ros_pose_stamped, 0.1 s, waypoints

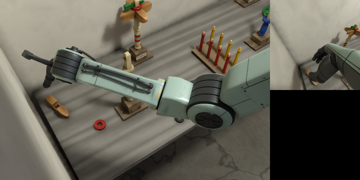R 700 378 212, 33 45 -83, 68 -73 -12, 48, tips 19 23 148, 31 89 150, 8 90 150, -13 48 80. Camera 52 462 925, 51 -31 -81, -56 -83 -4
pose: {position: {x: 0.7003, y: 0.3780, z: 0.2121}, orientation: {x: -0.896, y: -0.334, z: -0.245, w: 0.159}}
gripper: {position: 0.0477}
thumb: {thumb_x: 0.0195, thumb_y: 0.0227, thumb_z: 0.1484}
index: {index_x: 0.0307, index_y: 0.0892, index_z: 0.1499}
middle: {middle_x: 0.0083, middle_y: 0.0897, middle_z: 0.1497}
ring: {ring_x: -0.0132, ring_y: 0.0483, ring_z: 0.0799}

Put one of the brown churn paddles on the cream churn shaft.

pose: {position: {x: 0.7004, y: 0.3782, z: 0.2006}, orientation: {x: -0.896, y: -0.334, z: -0.245, w: 0.159}}
gripper: {position: 0.0480}
thumb: {thumb_x: 0.0192, thumb_y: 0.0217, thumb_z: 0.1487}
index: {index_x: 0.0304, index_y: 0.0894, index_z: 0.1500}
middle: {middle_x: 0.0083, middle_y: 0.0897, middle_z: 0.1498}
ring: {ring_x: -0.0132, ring_y: 0.0486, ring_z: 0.0799}
